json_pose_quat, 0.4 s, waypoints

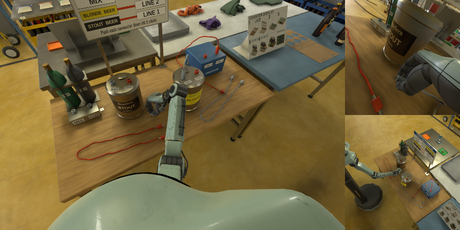R 631 -220 58, 0 17 -99, 94 34 6, 15, tips 20 39 148, 30 74 149, 8 74 149, -13 50 69. Base. Head -30 54. Camera 93 -36 798, 51 -29 -81, -50 -87 0
{"arm": {"position": [0.631, -0.220, 0.058], "rotation": [0.050, -0.572, -0.816, -0.069], "gripper": 0.015, "thumb": [0.020, 0.039, 0.148], "index": [0.030, 0.074, 0.149], "middle": [0.008, 0.074, 0.149], "ring": [-0.013, 0.050, 0.069]}, "base": [0.000, 0.000, 0.000], "head": [-0.524, 0.944]}

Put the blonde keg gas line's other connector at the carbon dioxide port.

{"arm": {"position": [0.692, -0.272, 0.127], "rotation": [-0.067, -0.596, -0.800, -0.028], "gripper": 0.000, "thumb": [0.022, 0.061, 0.140], "index": [0.028, 0.062, 0.146], "middle": [0.007, 0.064, 0.145], "ring": [-0.013, 0.051, 0.067]}}
